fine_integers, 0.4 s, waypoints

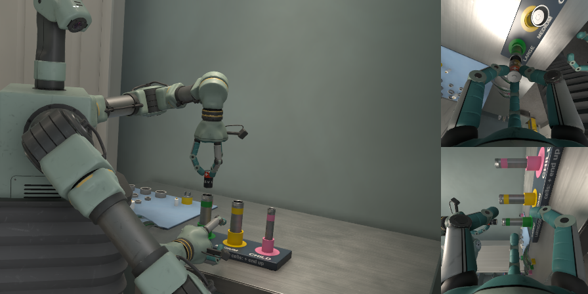R 433 30 96, 70 71 0, -36 35 -87, 61, tips 0 -39 146, 33 19 146, -33 19 146. L 466 217 219, 4 5 -100, 19 -98 -4, 21, tips 0 18 146, 16 -9 146, -16 -9 146. Base. Camera 33 -1167 520, 31 94 -16, 95 -30 8
43315,2985,9620,-12535,9577,-2017,6148,0,-3923,14621,3337,1918,14642,-3337,1919,14641,46611,21658,21894,-30856,-2954,-675,2067,0,1797,14602,1589,-904,14581,-1639,-913,14616,0,0,0

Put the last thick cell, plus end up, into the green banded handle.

43283,3064,9640,-12536,9574,-2014,6151,0,-3936,14603,3375,1927,14648,-3375,1928,14648,46572,21442,20759,-30913,-2941,-684,615,0,930,14213,516,-305,14021,-516,-157,14016,-5,-12,-2
